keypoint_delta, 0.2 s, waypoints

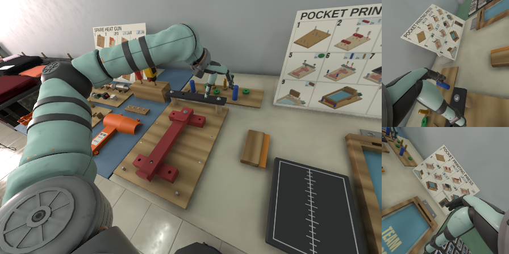R 460 166 89, 0 100 0, 26 0 96, 81, tips 13 -10 103, 18 89 104, 3 90 105. L 52 290 428, 0 100 0, -91 0 -42, 81, tips 12 10 103, 20 -89 104, 6 -89 106. Base. Head 36 35. Camera 1251, -11 72 68, 99 16 0

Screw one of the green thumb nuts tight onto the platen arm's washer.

R501500499499500500498499501t500500500i500500500m500500500 L500500524545500500455500504t500477501i500522501m500522500
